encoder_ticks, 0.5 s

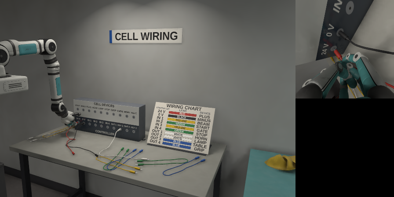R joints -2 76 100 -8 -42 -143, 652 49 68, 70 12 -71, -66 48 -57, 16, tips 0 29 98, 4 -3 139, -7 -11 122, -6 1 139, -26 -8 109. Torso joints 953. Base. Camera -720 -1227 643, 89 42 -20, 43 -90 1
2020,2913,3190,1958,1573,417,16,0,29,98,4,-3,139,-7,-11,122,-6,1,139,-26,-8,109,953,0,0,2048

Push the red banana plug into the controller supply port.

2022,2911,3162,1951,1603,424,18,0,28,100,-6,2,130,-9,-13,118,4,-5,131,-26,-8,108,953,0,0,2048
